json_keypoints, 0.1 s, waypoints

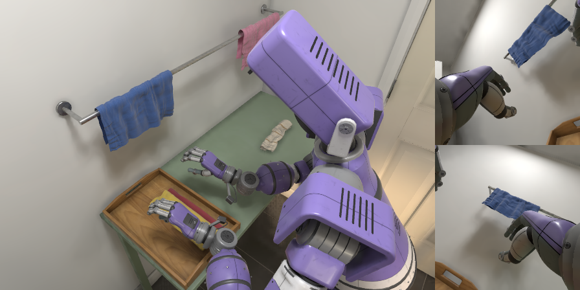R 503 -93 201, 94 0 -34, 34 -1 94, 38, tips 15 21 124, 21 74 125, 4 73 125, -13 74 122. L 503 120 201, 94 0 -34, -34 0 -94, 38, tips 15 -20 125, 21 -73 125, 4 -73 126, -12 -74 122. Base. Camera 122 553 972, 28 -68 -68, -93 -36 -2
{"right": {"points": [390.3, -92.6, 242.5, 493.2, -92.9, 174.2, 513.0, -93.3, 228.5], "thumb": [14.7, 20.6, 124.5], "index": [21.1, 73.5, 125.5], "middle": [3.7, 73.2, 125.4], "ring": [-12.6, 74.0, 121.5]}, "left": {"points": [390.0, 120.4, 241.9, 492.8, 120.2, 173.5, 512.6, 120.3, 227.5], "thumb": [15.0, -20.4, 124.6], "index": [20.9, -72.9, 125.3], "middle": [3.7, -73.1, 125.6], "ring": [-12.3, -73.7, 121.8]}, "base": [0.0, 0.0, 0.000]}

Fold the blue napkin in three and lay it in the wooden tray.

{"right": {"points": [390.3, -92.9, 242.5, 493.1, -93.3, 174.2, 513.0, -93.7, 228.6], "thumb": [14.8, 20.4, 124.5], "ring": [-12.5, 73.5, 121.5]}, "left": {"points": [389.8, 119.1, 242.1, 492.7, 118.8, 174.1, 512.3, 118.8, 227.4], "thumb": [15.1, -20.3, 124.6], "index": [20.9, -73.2, 126.0], "ring": [-12.3, -74.2, 121.8]}, "base": [33.7, 57.5, -0.142]}
